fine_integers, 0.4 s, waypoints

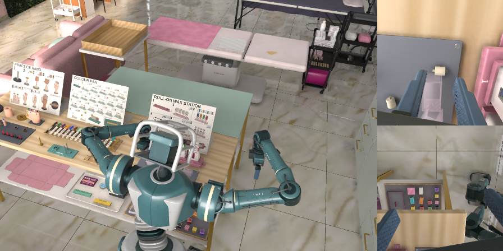R 377 -359 241, 0 -2 -100, -97 -23 0, 110. L 444 279 61, 0 0 -100, 99 -15 0, 35. Base. Camera -857 -374 1466, 74 23 -63, 32 -95 4
37676,-35874,24146,24530,-19431,161,11000,44422,27899,6065,-23789,-20438,9,3520,0,0,0

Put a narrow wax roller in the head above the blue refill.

37675,-35873,24136,24529,-19428,158,11000,44577,27939,1482,-23786,-20445,1,3520,0,0,2
